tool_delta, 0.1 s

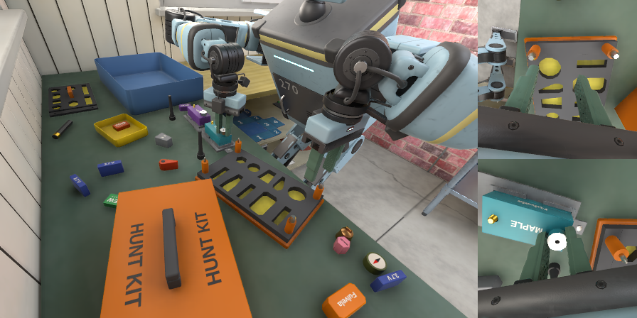R -22 360 593, 0 100 0, 89 0 -45, 21. L 183 282 338, 1 100 0, -83 1 -56, 45. Base. Camera 419, 4 62 78, 100 -7 0

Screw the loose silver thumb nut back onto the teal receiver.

R501499500500500551496 L500500500 B500500500
